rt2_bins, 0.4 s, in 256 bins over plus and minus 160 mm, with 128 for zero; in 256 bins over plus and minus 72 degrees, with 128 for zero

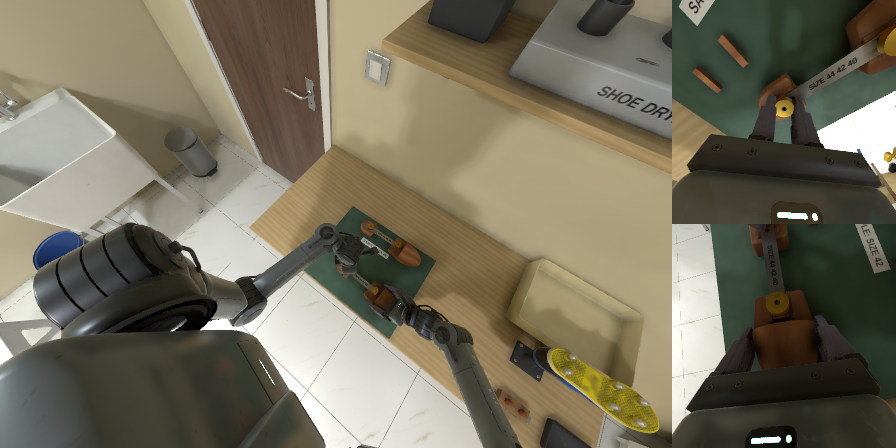R 388 12 29, -10 66 -74, 99 15 0, 81. L 361 176 57, 0 0 -100, -59 -81 0, 24. Base. Camera 198 46 903, 26 32 -91, 77 -64 0

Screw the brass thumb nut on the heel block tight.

0 128 128 128 128 128 128 0 128 128 128 128 128 128 118 128 128 128
